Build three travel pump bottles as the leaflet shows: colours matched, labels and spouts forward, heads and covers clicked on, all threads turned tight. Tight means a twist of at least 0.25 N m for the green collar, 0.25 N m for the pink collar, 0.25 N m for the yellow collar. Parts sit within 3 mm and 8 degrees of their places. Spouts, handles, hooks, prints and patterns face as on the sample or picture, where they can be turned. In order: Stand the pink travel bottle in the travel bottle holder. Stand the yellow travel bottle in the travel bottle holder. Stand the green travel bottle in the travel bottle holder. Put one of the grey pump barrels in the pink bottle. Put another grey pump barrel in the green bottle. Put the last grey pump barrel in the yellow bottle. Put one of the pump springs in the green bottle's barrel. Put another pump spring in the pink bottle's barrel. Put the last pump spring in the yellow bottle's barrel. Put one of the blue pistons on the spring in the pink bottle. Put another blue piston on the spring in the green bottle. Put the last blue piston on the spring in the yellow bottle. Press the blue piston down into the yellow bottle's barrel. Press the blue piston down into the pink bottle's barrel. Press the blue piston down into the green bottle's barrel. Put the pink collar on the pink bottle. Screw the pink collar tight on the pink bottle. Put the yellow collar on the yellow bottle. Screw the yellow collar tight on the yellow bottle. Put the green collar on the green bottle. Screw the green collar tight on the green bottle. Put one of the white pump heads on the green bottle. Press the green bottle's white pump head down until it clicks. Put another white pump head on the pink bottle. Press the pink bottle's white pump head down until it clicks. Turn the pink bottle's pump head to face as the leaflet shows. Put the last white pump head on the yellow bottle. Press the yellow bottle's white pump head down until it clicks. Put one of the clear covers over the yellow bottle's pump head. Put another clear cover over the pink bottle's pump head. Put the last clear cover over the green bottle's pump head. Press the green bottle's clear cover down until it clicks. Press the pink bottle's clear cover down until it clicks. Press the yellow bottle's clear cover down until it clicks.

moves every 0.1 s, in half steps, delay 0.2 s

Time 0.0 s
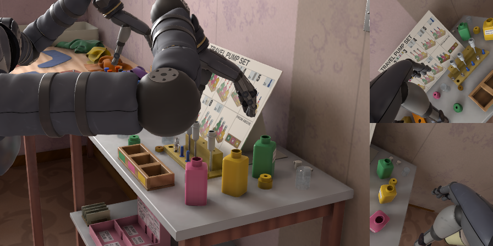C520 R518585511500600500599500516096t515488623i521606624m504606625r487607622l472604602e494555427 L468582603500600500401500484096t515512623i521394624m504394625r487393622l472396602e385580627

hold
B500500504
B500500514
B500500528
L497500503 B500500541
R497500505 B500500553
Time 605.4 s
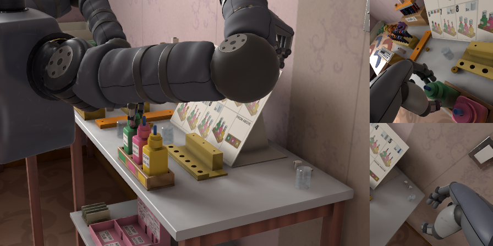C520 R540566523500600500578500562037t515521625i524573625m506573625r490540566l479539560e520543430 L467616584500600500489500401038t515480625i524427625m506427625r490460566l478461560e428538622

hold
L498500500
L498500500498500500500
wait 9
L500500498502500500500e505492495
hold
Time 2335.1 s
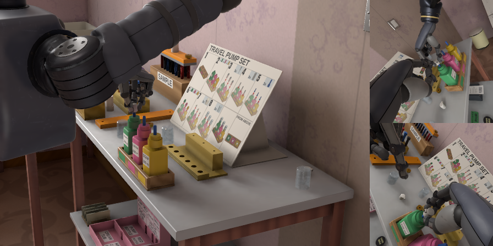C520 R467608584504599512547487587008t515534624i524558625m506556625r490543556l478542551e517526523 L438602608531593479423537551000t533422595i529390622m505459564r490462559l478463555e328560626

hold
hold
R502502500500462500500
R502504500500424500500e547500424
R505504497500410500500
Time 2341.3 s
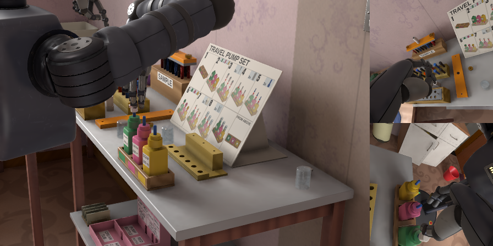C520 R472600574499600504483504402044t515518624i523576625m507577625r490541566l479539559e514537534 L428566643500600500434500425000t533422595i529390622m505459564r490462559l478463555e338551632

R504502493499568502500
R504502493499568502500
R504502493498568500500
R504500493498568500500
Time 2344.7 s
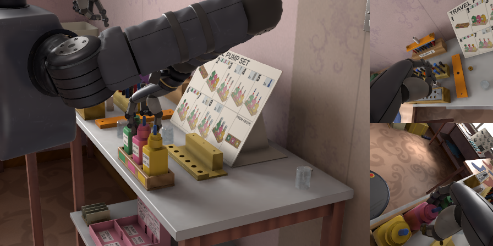C520 R475618568500600500413500549043t515518624i523576625m507577625r490541566l479539559e532532498 L428566643500600500434500425000t533422595i529390622m505459564r490462559l478463555e338551632

Rt500504500i500495500m500496500
Rt500504500i500495500m500496500
Rt500501500i501500500m500496501
Rt500499500i500501500m500496501
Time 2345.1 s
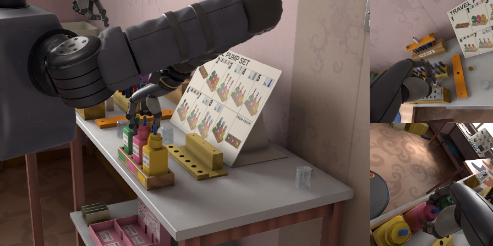C520 R475618568500600500413500549032t515523624i524570626m507571625r490541566l479539559e532532498 L428566643500600500434500425000t533422595i529390622m505459564r490462559l478463555e338551632

Rt500504499i499496499m500499499
Rt501512498i499492499m499496498r500500498l500500498
Rt501514497r500500497l501500497
R500500500500508500500t501515496i499492498m500495498r500500497
R500500500500520500500t501515496i499491498m500494498r500500497l501501497
R500500500500522500500r500500497
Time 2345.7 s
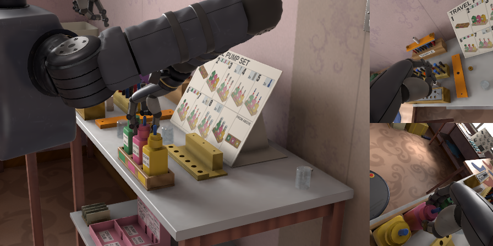C520 R475618568500600500413500550029t515525624i524569626m506569625r490541563l479539557e532532498 L428566643500600500434500425000t533422595i529390622m505459564r490462559l478463555e338551632

R500498498500512500500l500501498
Rr500500497l500500498
hold
Rr500501497l500501498
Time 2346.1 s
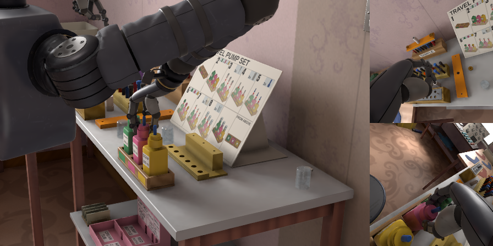C520 R475618568500600500420500560028t515526624i524569626m506569625r490541560l479540554e530528498 L428566643500600500434500425000t533422595i529390622m505459564r490462559l478463555e338551632

R500500500
hold
Rt501507499i499495499m500497499
Rt500499500i500499500m500499500r500499501l500499501
Rt500499500i500502500m500502500
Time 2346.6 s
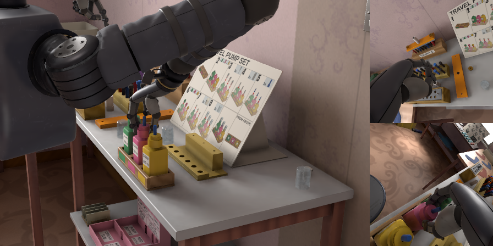C520 R475618568500600500420500560028t515525624i524569626m506569625r490542557l478541552e530528498 L428566643500600500434500425000t533422595i529390622m505459564r490462559l478463555e338551632

Rt500498500i500503500m500503500
Rt500498500i500504500m500504500
hold
Rm500501500r500500502l500500502
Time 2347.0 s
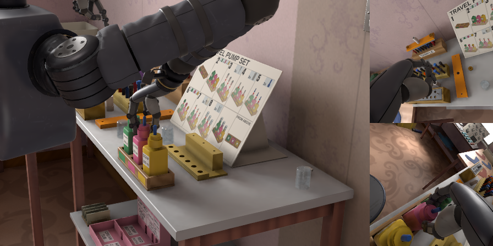C520 R475618568500600500420500560033t514523624i524572626m506571625r490541558l478540553e530528498 L428566643500600500434500425000t533422595i529390622m505459564r490462559l478463555e338551632

Rt501499500l501499504
Rr500501504l500500503
Rr500500504l500500503
R500490500t500499500l500500503
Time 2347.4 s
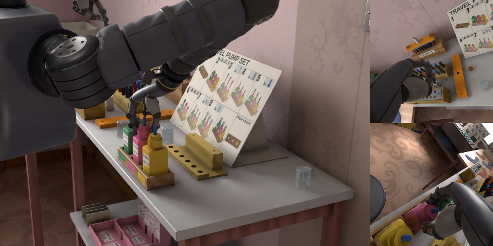C520 R475618568500600500420500560037t515521624i524574626m506573625r490541560l479539556e530528498 L428566643500600500434500425000t533422595i529390622m505459564r490462559l478463555e338551632

R500474500i500499499r500500502
R500458500r500500502
R498446500l501500501
R500446500r500500502
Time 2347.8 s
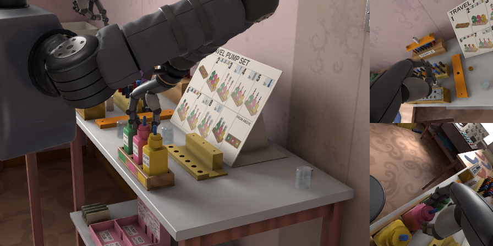C520 R475614568500600500420500560037t515521624i524573625m506573625r490541564l478539559e530527497 L428566643500600500434500425000t533422595i529390622m505459564r490462559l478463555e338551632

R500452498
R500466498
R500484500
hold
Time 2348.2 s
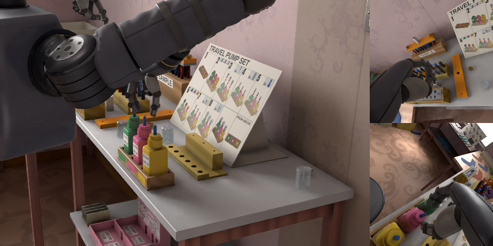C520 R475603568500600500420500560037t515520624i524573625m506573625r491541566l479539559e529522492 L428566643500600500434500425000t533422595i529390622m505459564r490462559l478463555e338551632

hold
hold
R506498484t500497500i500503500m500503500
R516496465
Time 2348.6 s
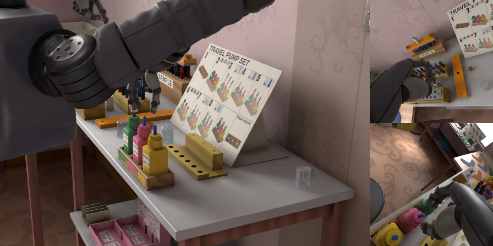C520 R475602568500600500420500560037t515520624i524573625m506573625r491541566l479539560e529521492 L428566643500600500434500425000t533422595i529390622m505459564r490462559l478463555e338551632

R526498446m500503500
R531500434
R528502439
R522506455
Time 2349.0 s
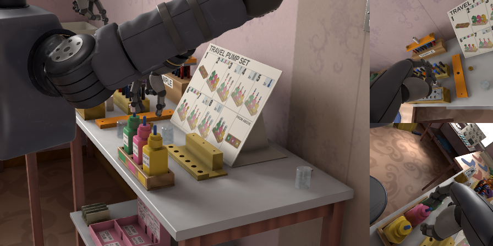C520 R479602559500600500420500560043t515518624i524576625m506576625r491541566l479539560e530522483 L428566643500600500434500425000t533422595i529390622m505459564r490462559l478463555e338551632

R511520479
R503536495
R500548500e510524516
R500552500e514534515
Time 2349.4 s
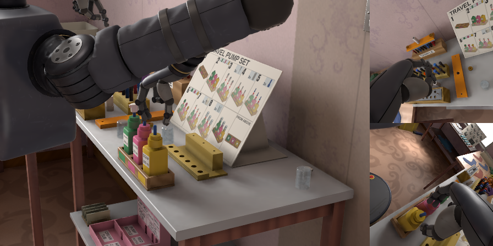C520 R483605551500600500420500560043t515518624i524576625m506576625r491541566l479539560e531526472 L428566643500600500434500425000t533422595i529390622m505459564r490462559l478463555e338551632

R500550500e512532516
R500542500e510530514
R500526500e507520504
hold
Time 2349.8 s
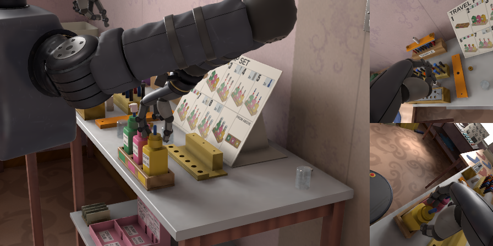C520 R483616551500600500420500559043t515518624i524576625m506576625r491541566l479539560e534531475 L428566643500600500434500425000t533422595i529390622m505459564r490462559l478463555e338551632

hold
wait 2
Rt500505500i500496500m500496500
Rm500495500
Rt500505500i500496500m500495500
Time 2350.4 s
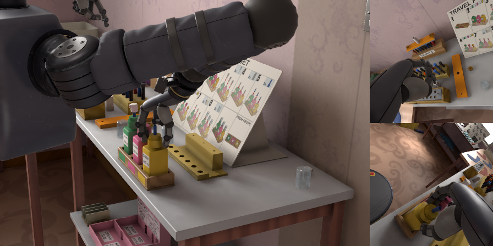C520 R483618552500600500420500560043t515518624i524576625m506576625r491541566l479539560e535534476 L428566643500600500434500425000t533422595i529390622m505459564r490462559l478463555e338551632

Rt500504500i500496500m500495500
Rt500504500i500496500m500495500
Rt500504500i500496500m500495500
Ri499499500m500499499
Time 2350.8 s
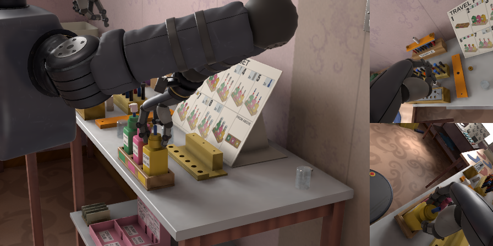C520 R483618552500600500420500560032t515523624i524571625m506570625r491541566l479539560e535534476 L428566643500600500434500425000t533422595i529390622m505459564r490462559l478463555e338551632

Rt501512497i499496499m500496498r500500498l500500498
Rt502520494i499492498m500492497r499500497
Rt502521494i499490498m500490497l500500497
R500500500500502500500i498488497m499488496r500500497
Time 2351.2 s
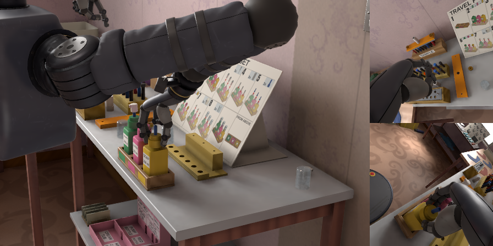C520 R483618552500600500420500560029t515526624i524570625m506569625r490541565l479539558e535534476 L428566643500600500434500425000t533422595i529390622m505459564r490462559l478463555e338551632

R500498500500512500500r500500497l501501498
R500498500500520500500t501520494r500500497l501501498
R498498499500516500500i499489497m500490496r500500497l500501498
hold
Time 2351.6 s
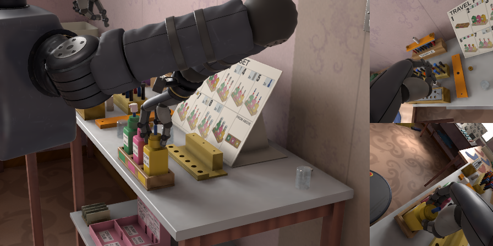C520 R483618552500600500423500564027t515526624i524569625m505568625r490541561l479540556e534533476 L428566643500600500434500425000t533422595i529390622m505459564r490462559l478463555e338551632

R500500500r500501497l500500498
hold
Rm500490497r500501498l500501498
hold
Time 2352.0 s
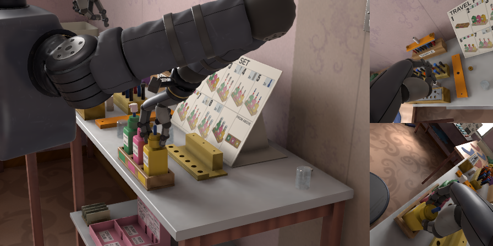C520 R483618552500600500427500568027t515526624i524569625m506568625r490541558l478541553e534531476 L428566643500600500434500425000t533422595i529390622m505459564r490462559l478463555e338551632

Rt500510498i499495499m500495499
Rt501500500i500499500m500499500r500500501l500499501
Rt500499500i500501500m500501500
Rt500498500i500503500m500503500
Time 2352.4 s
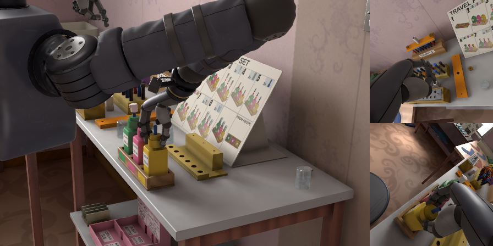C520 R483618552500600500427500568028t515526624i524569625m506569626r490542557l478542552e534531476 L428566643500600500434500425000t533422595i529390622m505459564r490462559l478463555e338551632

Rt500497500i500504500m500504500
hold
Ri500501500r500499502l501500502
Rr500499504
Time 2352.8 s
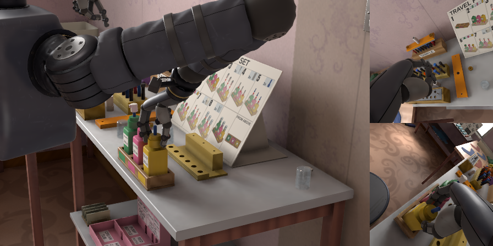C520 R483618552500600500426500568035t515522624i524573625m506572626r490541558l478541553e534531476 L428566643500600500434500425000t533422595i529390622m505459564r490462559l478463555e338551632

Rt500499500r500499504l500500502
Rr500500504l500500502
R500490500r500500504
R500474500m501500500r500500502l500500502
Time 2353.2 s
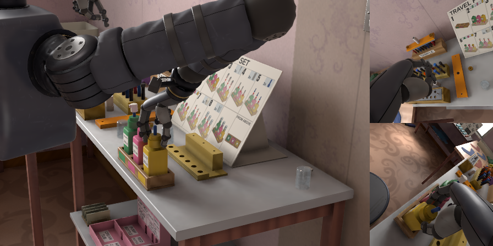C520 R483618552500600500426500568037t515521624i524573625m506573626r490540562l478540555e534531476 L428566643500600500434500425000t533422595i529390622m505459564r490462559l478463555e338551632

R500458500i499500500r500500502
R500448498l500500502
R500446500l501499503
R500452500
